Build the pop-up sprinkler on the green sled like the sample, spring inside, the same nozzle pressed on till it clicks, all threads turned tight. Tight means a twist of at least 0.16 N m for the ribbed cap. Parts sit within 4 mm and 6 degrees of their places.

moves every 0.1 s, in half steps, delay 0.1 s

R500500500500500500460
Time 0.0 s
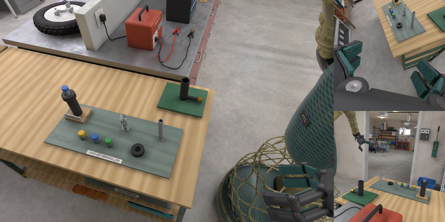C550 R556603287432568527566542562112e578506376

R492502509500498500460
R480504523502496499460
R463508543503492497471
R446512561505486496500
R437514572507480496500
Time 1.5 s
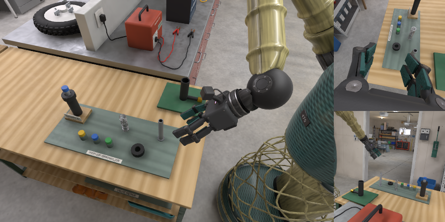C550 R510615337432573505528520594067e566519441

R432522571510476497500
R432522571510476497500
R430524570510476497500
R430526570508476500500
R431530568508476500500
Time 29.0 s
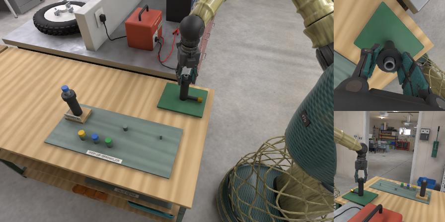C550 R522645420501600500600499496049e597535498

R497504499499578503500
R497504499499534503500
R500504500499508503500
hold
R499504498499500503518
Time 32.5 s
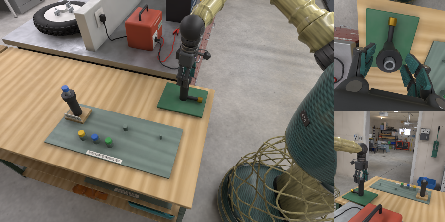C550 R522646420500600499459499409067e595564513

R502498499501500502460
R500500500501500502460
R500500500500500500460
R499500498502500499490
R499500498500500500490
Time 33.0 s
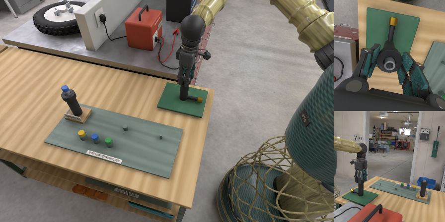C550 R522645420500600500460500409049e595564513

R499500498500500500490
R499500498500502500500
R499500498500530500500
R499500498500572500500e499496498
R499500498499594498500
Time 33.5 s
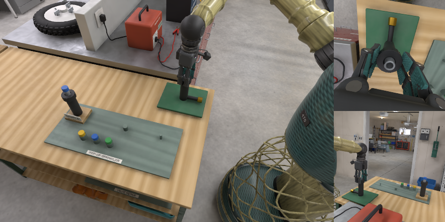C550 R522645420499600500445500417049e595563513

R499502498499598498500
R499502498500598500500
R499502498498600501500
R499502498497600499500
R499502498497598499500e501488496
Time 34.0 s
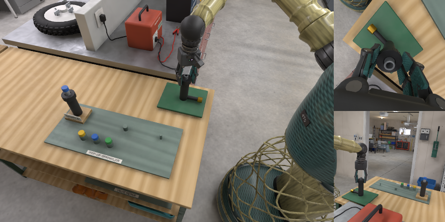C550 R522646420500600500400500496049e596558511

R499502498500600500500
R499502498500602500500
R499502498497602499500e502486493
R499502498497604499500
R499502498497604499500
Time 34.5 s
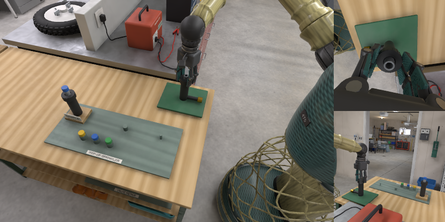C550 R522646420500600500440499580049e596553509

R499502498497604499500e500482492
R499504498497604499500
R499504498498604501500
R499504498498604501500
R499504498496604501500e503482491
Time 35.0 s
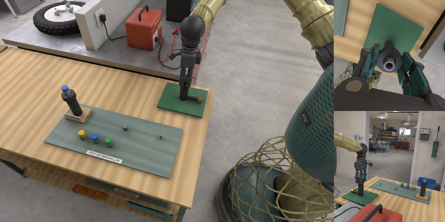C550 R522646420500600501535499594049e596545505

R499504498496604501500
R499504498496604501500
R497504499496604501500
R497504499496604501500e503476484
R499504498498604501500
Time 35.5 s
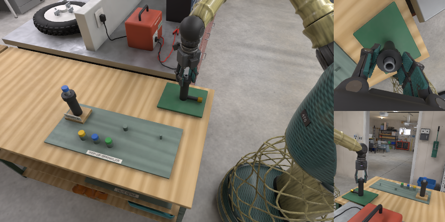C550 R522646420501600501598499521049e596538500

R499504496499604503500
R499504496499586503500e500476479
R499504498499546503500
hold
R499504498501502502500
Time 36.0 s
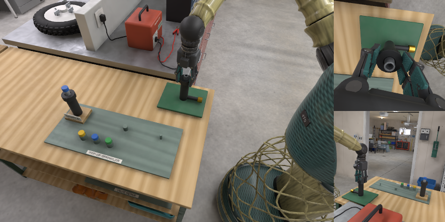C550 R522646420500600500588500453049e597532496

hold
hold
R499502498501498502517
R499500498501492502500
R500500500501454502500
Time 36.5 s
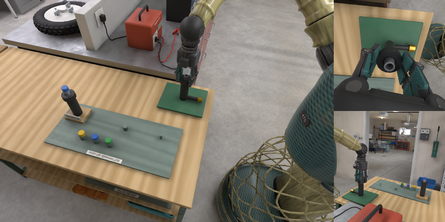C550 R522646420500600500588500453061e597532496

R500498500500414500500
R500500500500398500500
R500502500501398502500
R502500499501398502500e499538523
R501498497500396500500
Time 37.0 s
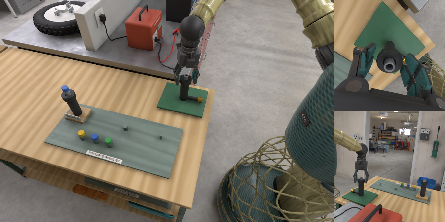C550 R522646420500600500594500533066e597541503

R500500500500396500500
R500502500501396502500
R499500498501396502500
R499498498502396499500
R500500500502396499500e498528515
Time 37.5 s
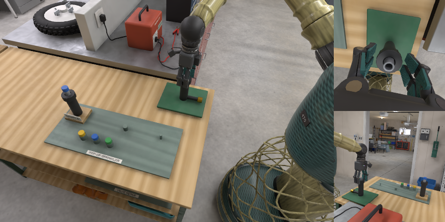C550 R522646420500600500523500597066e596549507

R500500500500398500500
R502500499501398502500
R501500497501396502500
R499500498500396500500
R500500500500398500500e499526511
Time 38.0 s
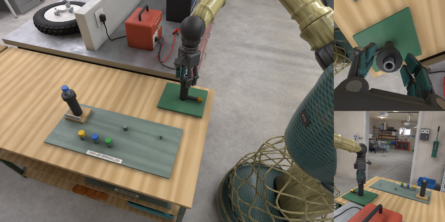C550 R522646420499600500431500572066e596555510

R500500500500398500500
R500500500503400501500
R499500498503402501500
R501500497500402500500
R500500500500400500500e499522509
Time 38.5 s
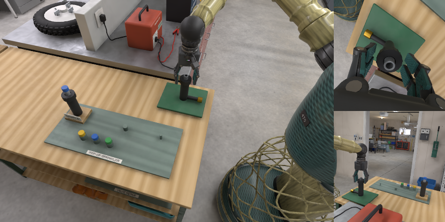C550 R522646420500600500401500484066e596560512

R500500500500400500500
R500500500500402500500
R501500497503402501500
R501500497503428501500
R499498498500468500500
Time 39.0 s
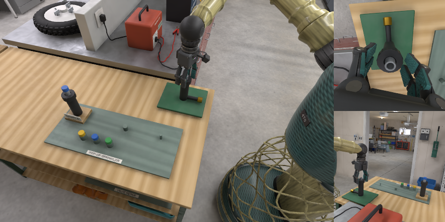C550 R522646420500600500453500412066e595564513

hold
hold
R500500500500502500460
R500500500500502500460
R499500498500500500460
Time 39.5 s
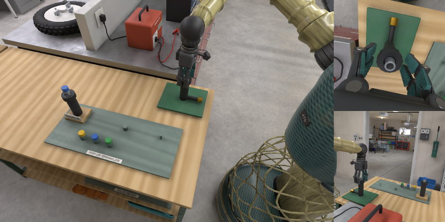C550 R522646420500600500459500409058e595564513

R502500499500500500460
R502500499500500500490
R502500499502500499490
R502500499500500500490
R502500499500526500500
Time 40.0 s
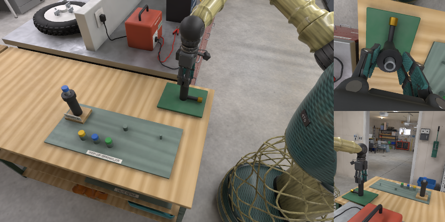C550 R522646420500600500459499409049e595564513

R502500499500568500500e502496499
R500500500500592500500
R500500500499598498500
R500500500499600498500
R499502498500600500500
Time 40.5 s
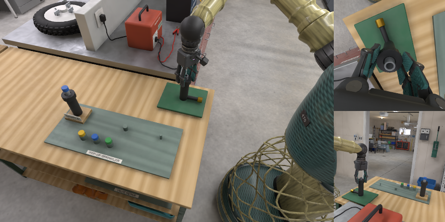C550 R522646420500600500410500457049e596561512

R499502498500598500500e501488496
R499502498497598499500
R499502498497600499500
R499502498499600498500
R499502498499600498500
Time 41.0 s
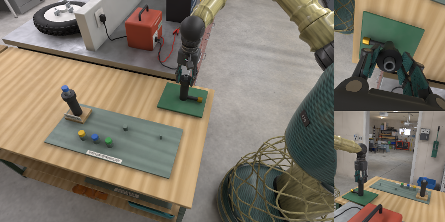C550 R522646420499600500413500549049e596556510

R499502498499600498500e498488494
R497502499497602499500
R497502499497604499500
R497502499497604499500
R497502499498604501500
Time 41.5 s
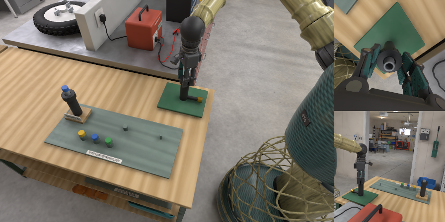C550 R522646420500600501492499600049e596550507

R497502499498604501500
R498502501498604501500e504482492
R498504501498604501500
R498504501498604501500
R498504501498604501500
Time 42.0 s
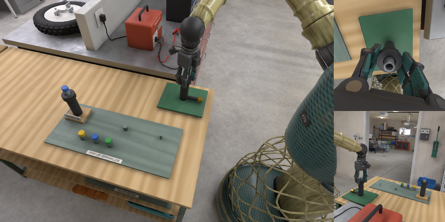C550 R522647420500600501579499561049e596543503

R498504501498604501500
R498504501499604503500e503472484
R498504501499604503500
R498504501500594500500
R498504501500556500500
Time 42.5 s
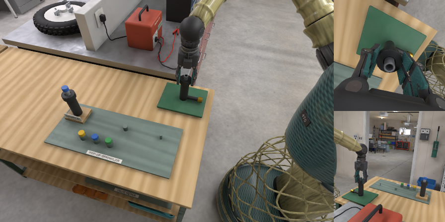C550 R522647420500600500594500467049e597534498

hold
hold
R498504501501500502517
R500502500
R499500498500492500500
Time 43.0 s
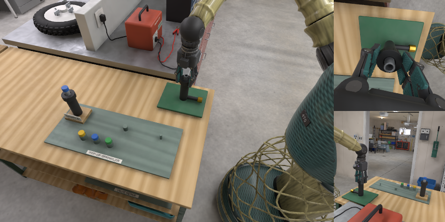C550 R522647420499600500588500452061e597533497

R499496498500454500500
R499498498500416500500e499534523
R502500499502400499500
R501500502501396502500
R499500498501396502500
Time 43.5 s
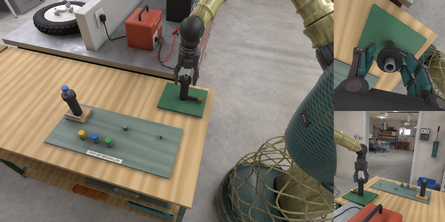C550 R522647420500600500599500514066e597540502

R501500497502396499500e496534520
R499500498502396499500
R500500500500396500500
R500500500500396500500
R502500499501396502500
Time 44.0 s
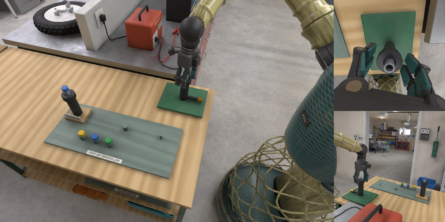C550 R522647420500600500542500591066e596548506

R501500497501398502500
R500500500500398500500e500528515
R500500500500396500500
R500500500500396500500
R499498498503396501500
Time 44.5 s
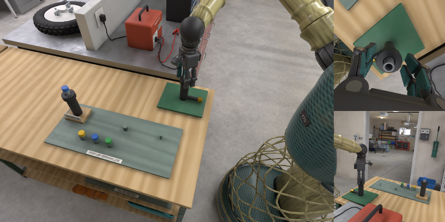C550 R522647420500600500446500584066e596555510

R499500498503398501500
R499500498500400500500e499524511
R500500500500400500500
R500500500500400500500
R501500497500402500500
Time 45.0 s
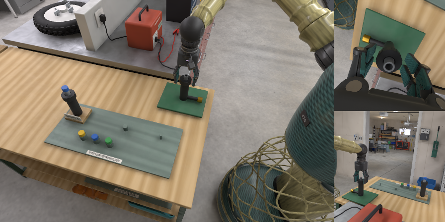C550 R522647420500600500400500503066e596560512

R501500497503402501500
R500500500503402501500
R500500500500402500500e498522507
R500500500500402500500
R500500500500428500500
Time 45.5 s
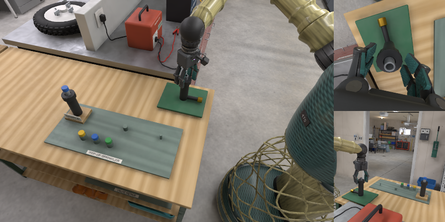C550 R522647420500600500439500421066e595565513

R501498497500468500500
R501500497
hold
hold
hold
R499500498500500500460
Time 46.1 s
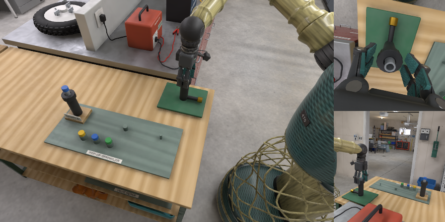C550 R522647420500600499459499409066e595565513

R499500498500500500460
R500500500500500500460
R500500500500500500460
R500500500500500500490
R500500500500500500490
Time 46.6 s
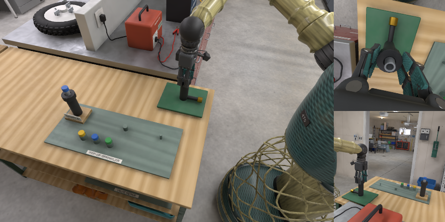C550 R522647420500600500459500409049e595565513

R500500500500510500490
R500500500500546500500
R500500500500582500500
R500500500500596500500e501488496
R499500498500598500500
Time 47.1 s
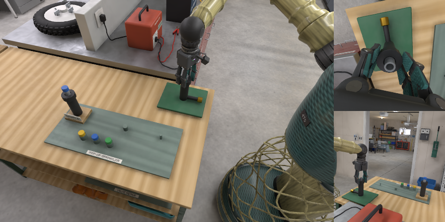C550 R522647420500600500419500441049e595563513

R499500498500598500500
R499500498499598498500
R499500498497600499500e501490496
R499502498497600499500
R499502498497600499500
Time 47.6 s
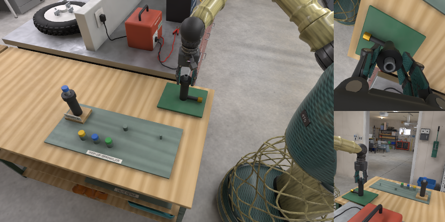C550 R522647420499600500405499532049e596558511

R497502499497598499500
R497502499497600499500e500486494
R497502499497602499500
R497502499497604499500
R497502499497604499500
